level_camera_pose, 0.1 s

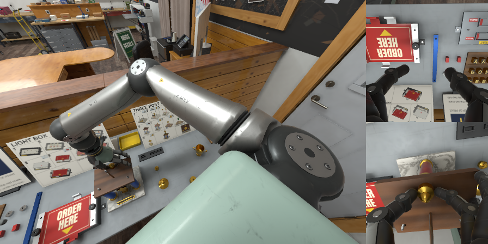R -349 594 237, 0 100 -1, 93 0 37, 25, tips 0 -24 145, 23 78 145, 0 19 147, -23 77 145. L -673 527 -39, 0 100 0, -94 0 -34, 55, tips 0 37 144, 23 -102 129, 0 -36 147, -23 -103 129. Base. Camera 789, 0 75 66, 100 0 0
R413648309500600499593500537025t500500500i500500500m500500500r500500500 L332632240500600500406500466055t500500500i500500500m500500500r500500500 B500500500

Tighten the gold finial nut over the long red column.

R413648309500600499568501573031t500497500m500503500 L332632240501600500406500466056i500501500r500501500
